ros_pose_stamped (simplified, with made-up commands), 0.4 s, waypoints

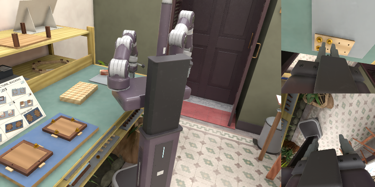R 225 -404 171, 0 -1 -100, -1 -100 1, 71. L 478 -89 76, -1 1 -100, 66 -76 -2, 19. Base. Camera -978 587 786, 79 -41 -46, -44 -90 6
right_pose: {position: {x: 0.2246, y: -0.4035, z: 0.1713}, orientation: {x: 1.000, y: -0.004, z: 0.002, w: 0.004}}
right_gripper: {position: 0.0713}
left_pose: {position: {x: 0.4782, y: -0.0895, z: 0.0763}, orientation: {x: -0.937, y: -0.350, z: 0.005, w: 0.008}}
left_gripper: {position: 0.0194}
base: {forward: 0.0000, left: 0.0000, turn_left: 0.000}

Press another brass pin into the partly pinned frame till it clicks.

right_pose: {position: {x: 0.2243, y: -0.4026, z: 0.1717}, orientation: {x: 1.000, y: -0.004, z: 0.003, w: 0.005}}
left_pose: {position: {x: 0.4814, y: -0.0973, z: 0.0693}, orientation: {x: -0.937, y: -0.350, z: 0.004, w: 0.003}}
base: {forward: -0.0003, left: 0.0007, turn_left: 0.000}
